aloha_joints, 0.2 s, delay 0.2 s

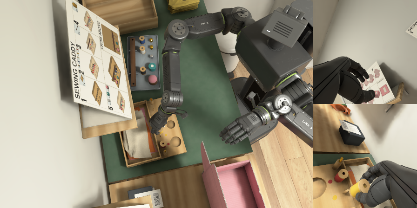R joints 102 16 -104 80 -107 58 -123, 620 16 116, -1 0 -100, 96 28 -1, 19, tips 12 24 104, 20 56 105, 5 55 105, -9 36 47, -18 35 43. L joints 147 66 -101 127 47 -68 72, 492 242 490, 84 4 -54, -54 -3 -84, 26, tips 13 -20 104, 18 -59 105, 4 -59 105, -11 -60 102, -23 -61 92. Torso joints 613. Base. Camera 776 379 1458, -14 -33 -93, -87 49 -4
[2.565, 1.158, -1.769, 2.211, 0.813, -1.188, 1.256, 0.32, 0.013, -0.020, 0.104, 0.018, -0.059, 0.105, 0.004, -0.059, 0.105, -0.011, -0.060, 0.102, -0.023, -0.061, 0.092, 1.784, 0.272, -1.818, 1.398, -1.867, 1.015, -2.148, 0.24, 0.012, 0.024, 0.104, 0.020, 0.056, 0.105, 0.005, 0.055, 0.105, -0.009, 0.036, 0.047, -0.018, 0.035, 0.043, 0.613, 0.000, 0.000, 0.000]

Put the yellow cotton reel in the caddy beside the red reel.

[2.565, 1.158, -1.769, 2.211, 0.813, -1.187, 1.256, 0.32, 0.013, -0.020, 0.104, 0.018, -0.058, 0.105, 0.004, -0.059, 0.105, -0.011, -0.059, 0.102, -0.023, -0.061, 0.092, 1.764, 0.229, -1.860, 1.358, -1.884, 0.967, -2.121, 0.06, 0.013, 0.038, 0.100, 0.019, 0.046, 0.102, 0.005, 0.050, 0.103, -0.009, 0.035, 0.047, -0.018, 0.035, 0.043, 0.613, 0.000, 0.000, 0.000]
